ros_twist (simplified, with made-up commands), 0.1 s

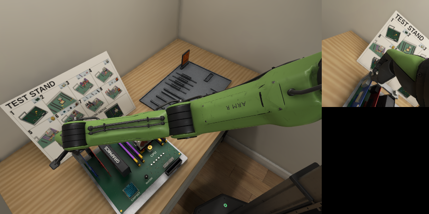R 557 -517 112, 0 0 -100, 48 -87 0, 2, tips 14 34 125, 17 57 126, 6 45 70, -10 41 63. Base. Camera 390 -117 730, -25 -57 -78, -91 41 0

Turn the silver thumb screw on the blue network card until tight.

twist: {linear: {x: 0.000, y: 0.000, z: 0.000}, angular: {x: 0.00, y: 0.00, z: 0.00}}
gripper: {position: 0.006}
thumb: {thumb_x: 0.011, thumb_y: -0.031, thumb_z: -0.001}
index: {index_x: -0.001, index_y: 0.031, index_z: 0.000}
middle: {middle_x: 0.000, middle_y: 0.000, middle_z: 0.000}
ring: {ring_x: 0.000, ring_y: 0.000, ring_z: 0.000}
cmd_vel: {linear: {x: 0.000, y: 0.000}, angular: {z: 0.00}}
